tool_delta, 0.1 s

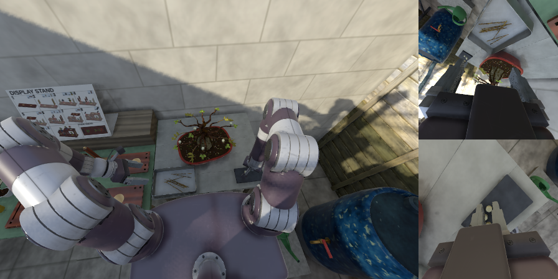R 245 834 359, 14 96 24, 86 0 -50, 19. L -306 663 257, 62 77 18, -52 23 82, 94. Base. Camera 889, 0 83 55, 100 0 0

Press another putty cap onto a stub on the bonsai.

R500498501 L500500500500500500501 B500500500
